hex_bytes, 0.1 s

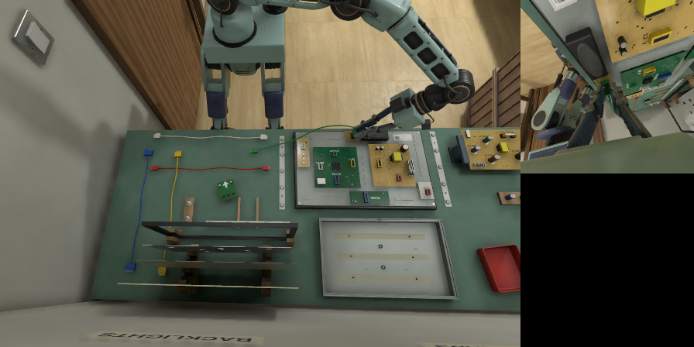R 286 811 455, -65 76 -1, -6 -6 -100, 15. Base. Camera 880, -5 93 36, 100 5 0

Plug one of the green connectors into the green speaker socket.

8077FD815800800800F20800800800
